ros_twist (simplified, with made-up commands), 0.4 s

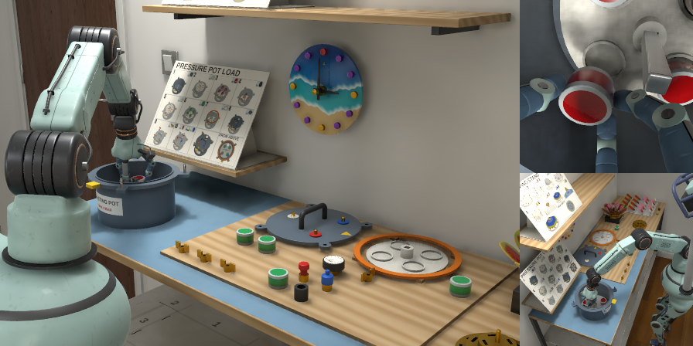R 500 471 88, 15 16 -98, -92 39 -8, 34, tips 0 -46 147, 11 8 149, -13 8 149. Base. Camera -559 -1017 658, 70 65 -29, 68 -74 0

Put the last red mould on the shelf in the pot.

twist: {linear: {x: -0.005, y: -0.003, z: -0.046}, angular: {x: 0.00, y: 0.00, z: 0.00}}
gripper: {position: 0.019}
thumb: {thumb_x: 0.000, thumb_y: 0.000, thumb_z: 0.000}
index: {index_x: 0.000, index_y: 0.000, index_z: 0.000}
middle: {middle_x: 0.000, middle_y: 0.000, middle_z: 0.000}
cmd_vel: {linear: {x: 0.000, y: 0.000}, angular: {z: 0.000}}
